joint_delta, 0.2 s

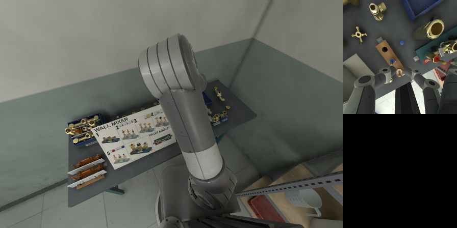R joints -44 29 -57 125 20 50 59, 485 -52 135, 0 -5 -100, -28 -96 5, 18, tips 0 -22 176, 30 123 158, 0 19 178, -30 124 157. Torso joints 809. Camera 13 148 819, 59 -8 -80, -13 -99 0

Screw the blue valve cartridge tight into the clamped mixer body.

R498502530501498484466501t500500500i500503498m500500500r500500500
